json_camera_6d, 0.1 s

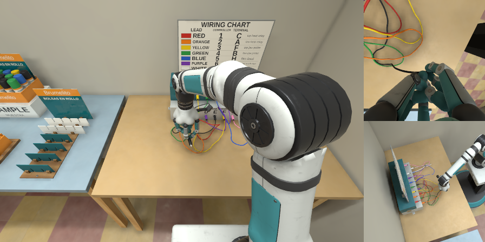R 24 59 742, 6 78 62, -65 50 -57, 16, tips 0 25 106, 15 -4 148, 4 11 148, 4 -11 124, 24 9 79. Base. Head 0 45. Camera 1557, 0 -71 -71
{"arm": {"position": [0.024, 0.059, 0.742], "rotation": [0.755, 0.369, -0.543, -0.653, 0.502, -0.567], "gripper": 0.016, "thumb": [0.000, 0.025, 0.106], "index": [0.015, -0.004, 0.148], "middle": [0.004, 0.011, 0.148], "ring": [0.004, -0.011, 0.124], "little": [0.024, 0.009, 0.079]}, "base": [0.000, 0.000, 0.000], "head": [0.001, 0.785]}

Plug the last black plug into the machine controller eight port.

{"arm": {"position": [0.015, 0.052, 0.737], "rotation": [0.690, 0.425, -0.585, -0.722, 0.456, -0.520], "gripper": 0.021, "thumb": [0.000, 0.028, 0.099], "index": [0.010, 0.005, 0.145], "middle": [0.008, 0.000, 0.144], "ring": [0.012, -0.017, 0.113], "little": [0.021, 0.007, 0.092]}, "base": [0.000, 0.000, 0.000], "head": [0.001, 0.785]}
